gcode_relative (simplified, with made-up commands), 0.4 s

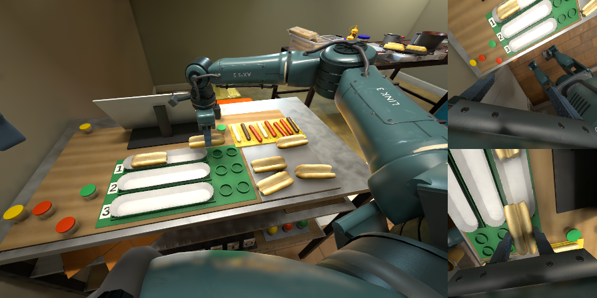R 526 -161 105, -2 -1 -100, 97 -23 -1, 44. L 351 140 374, 0 -1 -100, -80 -60 1, 110. Base. Head -24 44. Camera 104 -34 477, 66 -29 -70, -41 -91 0

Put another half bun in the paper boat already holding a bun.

T1 G91 G1 X23.4 Y71.4 Z-6.5 A0.1 B-0.4 C0.2 S42.8
